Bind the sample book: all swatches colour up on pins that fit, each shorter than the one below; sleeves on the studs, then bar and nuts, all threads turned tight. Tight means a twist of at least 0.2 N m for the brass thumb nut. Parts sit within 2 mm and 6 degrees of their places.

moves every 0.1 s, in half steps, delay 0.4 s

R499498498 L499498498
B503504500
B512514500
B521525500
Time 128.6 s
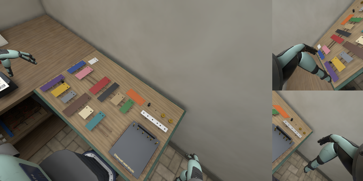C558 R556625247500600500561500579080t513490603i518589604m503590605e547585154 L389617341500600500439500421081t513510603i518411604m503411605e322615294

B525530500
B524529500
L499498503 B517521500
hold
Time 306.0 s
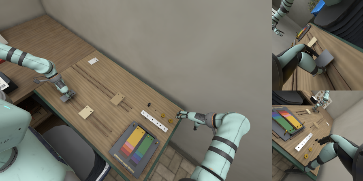C558 R580644295500600500421500561080t513490603i518589604m503590605e553612229 L415676341501600499421501561025t513487604i513436606m506463557e337594351

L597490446e613490560
L598492443m500499499e624488551
L595492442e632486537
L593492443e632482522
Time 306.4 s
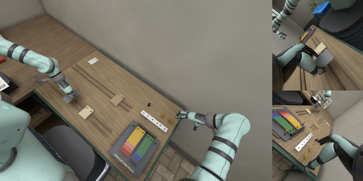C558 R579644295500600500421500561080t513490603i518589604m503590605e553612229 L427667334500600499421501561025t513487605i512436605m506463554e342592354

L593490443
L596492444
L597490446
L596492444
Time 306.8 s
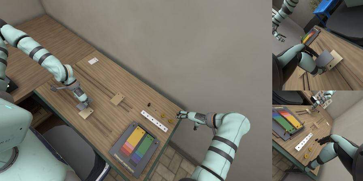C558 R580643295500600500421500561080t513490603i518589604m503590605e553612229 L449665323500600499421500561025t513487605i512436605m506463553e369588365

L594492445
L594492445
L595492447
L595492447
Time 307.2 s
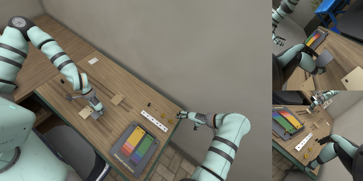C558 R580644295500600500421500561080t513490603i518589604m503590605e553612229 L471664311500600499421500561025t513487605i512436605m506462553e398585365

L595492447
L595492447e579522444
L595492447
L595492447
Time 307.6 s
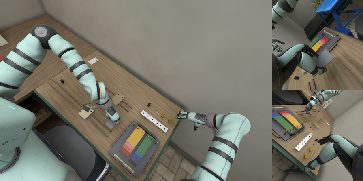C558 R580644295500600500421500561080t513490603i518589604m503590605e553612229 L492663299500600499421500561025t513487605i512436605m506462553e421586357

L595494447
L594494449
L582502456
L562512466
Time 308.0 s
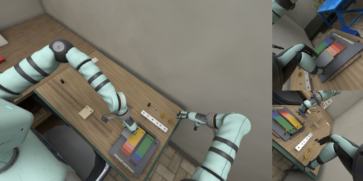C558 R580644295500600500421500561080t513490603i518589604m503590605e553612229 L513661287500600499421500561025t513487605i512436605m506462553e438590344

L533526480
L509536494e508526482
L499534503
L496530501
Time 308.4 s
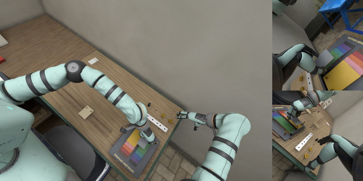C558 R580644295500600500421500561080t513490603i518589604m503590605e553612229 L533662276499600499421500561025t513487605i512436605m506462553e452601329

L496518500
hold
hold
hold
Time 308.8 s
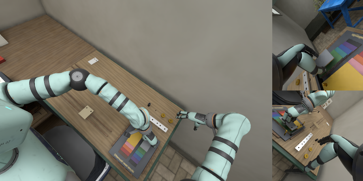C558 R580644295500600500421500561080t513490603i518589604m503590605e553612229 L535669275501600499421501561025t513487605i512436605m506462553e455606324

hold
hold
Lt500484497m500500499
hold
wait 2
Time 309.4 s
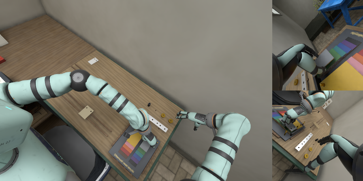C558 R580644295500600500421500561080t513490603i518589604m503590605e553612229 L535671275501600499421501561025t513487605i512436605m506462553e455608324

hold
L494496500
hold
hold
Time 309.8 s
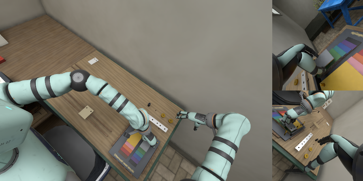C558 R580644295500600500421500561080t513490603i518589604m503590605e553612229 L535671275501600499421501561025t512487604i512436605m506462552e455608324

hold
L496498500
L496500500499498498500
L496502500
L496504500
L496504500
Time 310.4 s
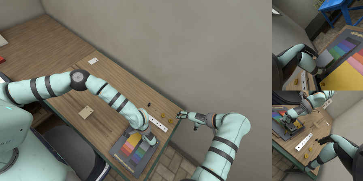C558 R580644295500600500421500561080t513490603i518589604m503590605e553612229 L535671275501600499421501561025t512487604i512436605m506462552e455608324

L496502500
L497500499
hold
hold
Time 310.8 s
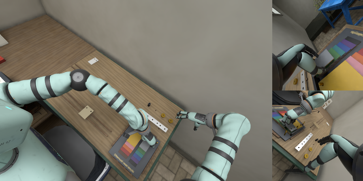C558 R580644295500600500421500561080t513490603i518589604m503590605e553612229 L535672275502600499420502561025t512487604i512436605m506462552e455608324

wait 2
L496504501498500501500
L496510501t501488498i502512498
L496506500t500496500i500504500
L496500500t500501500i500499500
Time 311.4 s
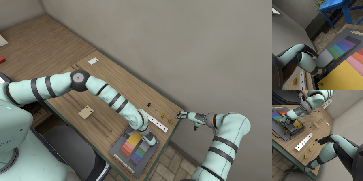C558 R580644295500600500421500561080t513490603i518589604m503590605e553612229 L535673275502600499420502561025t512487604i512436605m506462552e455609324

Lt500501500
Lt500502500i500498500
Lt500502500i500498500
Lt500504500i500496500
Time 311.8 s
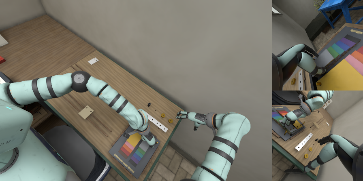C558 R580644295500600500421500561080t513490603i518589604m503590605e553612229 L535675275501600498420502560026t512487604i513435606m506462552e455611324

Lt500503500m500500501
Lt500501500m500501505
Lt501500500m500500506
Lm500500505
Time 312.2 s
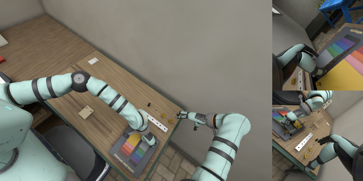C558 R580644295500600500421500561080t513490603i518589604m503590605e553612229 L535675275501600498420502561029t512489605i512433606m506462552e455611324

Lm500500505
hold
Lm500501503
hold
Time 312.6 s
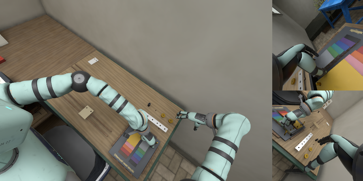C558 R580644295500600500421500561080t513490603i518589604m503590605e553612229 L535675275501600498420502560033t512492605i512430606m506463556e455611324

L496484500m500500501
L496468500t500503500i500497500
L488462513t500508500i500492500
L475464529
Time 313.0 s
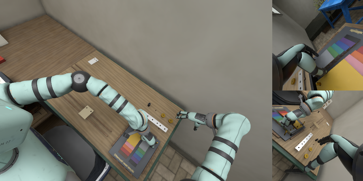C558 R580644295500600500421500561080t513490603i518589604m503590605e553612229 L535675275501600498420502561032t512492605i512430606m506463561e455611324

L460478555
L447492577e456486572
L440500587e448490575
L438502587
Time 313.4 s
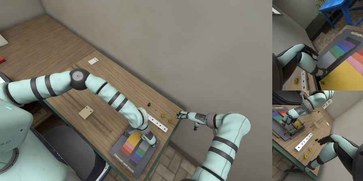C558 R580644295500600500421500561080t513490603i518589604m503590605e553612229 L534670277501600498420502560036t512494605i512427606m506464562e454607326

L438502587
L438500587
L438502587
L439502589501502502500e430514552
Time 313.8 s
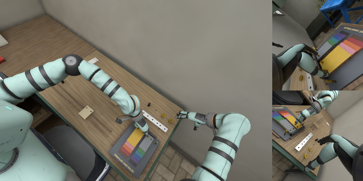C558 R580644295500600500421500561080t513490603i518589604m503590605e553612229 L524668292502600498420503560044t513500605i512422606m506463562e444602341

L439502589e430514546
L438502587e430516539
L440502587501500502500
L441502584
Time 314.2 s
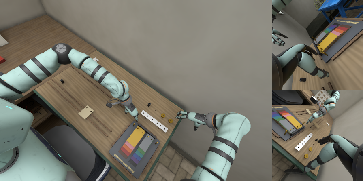C558 R580644295500600500421500561080t513490603i518589604m503590605e553612229 L512668311502600498420503560044t512500605i512422606m506463562e429604356

L450504570
L463508552
L478516531
L489522511
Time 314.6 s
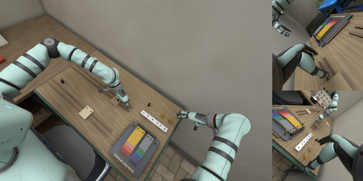C558 R580644295500600500421500561080t513490603i518589604m503590605e553612229 L499669330502600498421502561044t512500605i512422606m506463562e413606365

L496514501
L497504499
L497498499
hold
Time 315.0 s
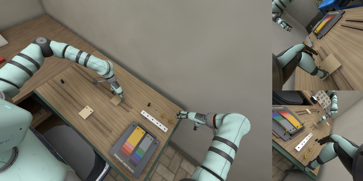C558 R580644295500600500421500561080t513490603i518589604m503590605e553612229 L491672342501600498421502561044t512500605i512422606m506463562e403610368

hold
L497508499502502499500
L499518498
L499520498
L497520499
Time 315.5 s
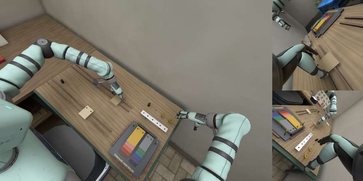C558 R580644295500600500421500561080t513490603i518589604m503590605e553612229 L491674343501600498421502561044t512500605i512422606m506463562e403612368

L496520500
L497516499t500498500i500501500
L497508499t500492500i500507500
Lt500488500i500510500
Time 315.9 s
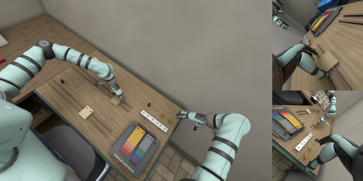C558 R580644295500600500421500561080t513490603i518589604m503590605e553612229 L491678342501600499421501562044t512500605i512422606m506463562e404614368

Lt500489500i500510500
Lt500501500i500498500
Lt501497500i501504500m500500499
Lt501490500i502510500m500500497
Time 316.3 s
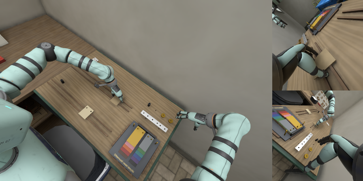C558 R580644295500600500421500561080t513490603i518589604m503590605e553612229 L491681342501600499421501562042t512498605i512424606m506463562e404616368

L497496499t501486499i502514499
L497490499i501513499m500500497e508492499
L497482499t500485498i500515498m500500497
L497470499
L499458496m500500497
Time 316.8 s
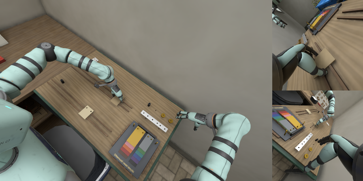C558 R580644295500600500421500561080t513490603i518589604m503590605e553612229 L491682342501600499421501562035t513493605i513428606m506463561e404616368

L506444483t501485499
L516438465
L530450440m500500498
L541468421
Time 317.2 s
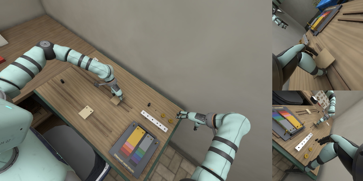C558 R580644295500600500421500561080t513490603i518589604m503590605e553612229 L491678342501600499421501562034t513492604i512429605m506463557e404613368

L544480411e568474470
L545484409i502514499m500499498e570476465
L546486410e572478458
L544486411501500497500e568484455
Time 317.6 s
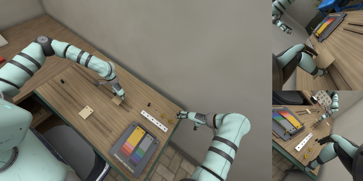C558 R580644295500600500421500561080t513490603i518589604m503590605e553612229 L495667335501600499421501562034t513493605i512429605m506463555e409606366

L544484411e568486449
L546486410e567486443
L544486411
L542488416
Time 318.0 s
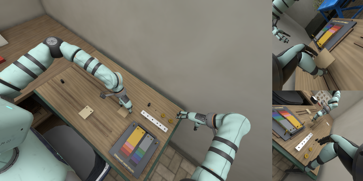C558 R580644295500600500421500561080t513490603i518589604m503590605e553612229 L506664315501600499421501562034t513492605i513429605m506463553e424600359

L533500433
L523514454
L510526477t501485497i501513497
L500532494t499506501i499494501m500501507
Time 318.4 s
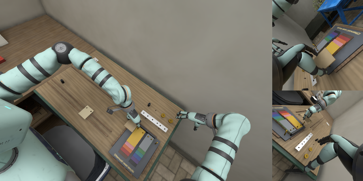C558 R580644295500600500421500561080t513490603i518589604m503590605e553612229 L517662296501600500421501562034t513492605i513429605m506462552e438596346

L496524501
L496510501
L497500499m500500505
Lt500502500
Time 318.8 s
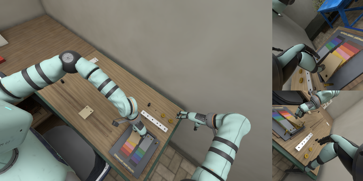C558 R580644295500600500421500561080t513490603i518589604m503590605e553612229 L523665285501600500421501562012t514477603i514444604m506462552e446598338

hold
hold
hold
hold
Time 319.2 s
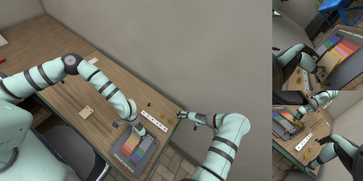C558 R580644295500600500421500561080t513490603i518589604m503590605e553612229 L523668285502600500421501562023t512485605i513436605m506463560e446600338

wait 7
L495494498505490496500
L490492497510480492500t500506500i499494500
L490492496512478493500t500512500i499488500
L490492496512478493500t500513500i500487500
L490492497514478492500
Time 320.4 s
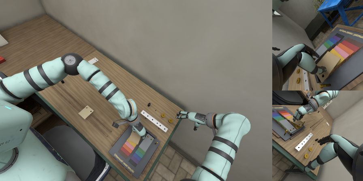C558 R580644295500600500421500561080t513490603i518589604m503590605e553612229 L523668285502600500421501562024t512486605i513436605m506464562e446600338

L490492497512478493500
L493494499507486495500
hold
L496496500
